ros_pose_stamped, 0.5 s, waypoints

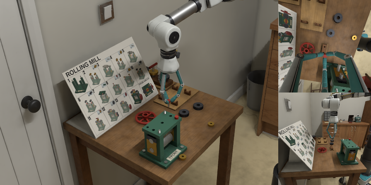R 505 -145 121, 1 0 -100, -74 67 0, 10, tips 0 -10 199, 10 6 199, -10 6 199. Base. Camera 198 1083 972, 28 -79 -54, -95 -30 -6
pose: {position: {x: 0.5052, y: -0.1450, z: 0.1214}, orientation: {x: -0.404, y: 0.915, z: 0.001, w: 0.004}}
gripper: {position: 0.0103}
thumb: {thumb_x: 0.0000, thumb_y: -0.0104, thumb_z: 0.1988}
index: {index_x: 0.0101, index_y: 0.0064, index_z: 0.1992}
middle: {middle_x: -0.0105, middle_y: 0.0063, middle_z: 0.1993}
base: {forward: 0.0000, left: 0.0000, turn_left: 0.000}

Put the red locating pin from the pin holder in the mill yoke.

pose: {position: {x: 0.5247, y: 0.0414, z: 0.2023}, orientation: {x: -0.473, y: 0.881, z: 0.001, w: -0.002}}
gripper: {position: 0.0000}
thumb: {thumb_x: 0.0000, thumb_y: -0.0016, thumb_z: 0.1958}
index: {index_x: -0.0011, index_y: -0.0005, index_z: 0.1947}
middle: {middle_x: 0.0004, middle_y: -0.0004, middle_z: 0.1951}
base: {forward: -0.0002, left: 0.0001, turn_left: 0.000}
